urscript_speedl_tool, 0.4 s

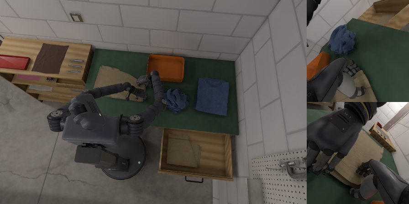R -88 1542 763, 0 100 0, -99 0 10, 50, tips 15 14 124, 21 79 126, 4 79 125, -13 80 122, -28 82 109. L -105 1542 629, 0 100 0, -99 0 13, 50, tips 15 -14 124, 21 -79 126, 4 -79 126, -13 -80 122, -28 -82 110. Base. Camera 2361, 0 93 36, 100 0 0

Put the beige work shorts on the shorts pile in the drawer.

speedl(in_tool([0.000, 0.000, 0.012, 0.00, 0.00, 0.00]), a=5) # right
rq_move(121) # right
set_thumb([0.000, 0.000, 0.000]) # right
set_index([0.000, 0.000, -0.002]) # right
set_middle([0.000, 0.000, 0.000]) # right
set_ring([0.000, 0.000, 0.000]) # right
set_little([0.000, 0.000, 0.000]) # right
speedl(in_tool([0.000, -0.001, 0.007, 0.00, 0.00, 0.00]), a=5) # left
rq_move(123) # left
set_thumb([0.000, 0.000, 0.000]) # left
set_index([0.000, 0.000, 0.000]) # left
set_middle([0.000, 0.000, 0.000]) # left
set_ring([0.000, 0.000, 0.000]) # left
set_little([0.000, 0.000, 0.000]) # left
set_base([0.000, 0.000, 0.000])
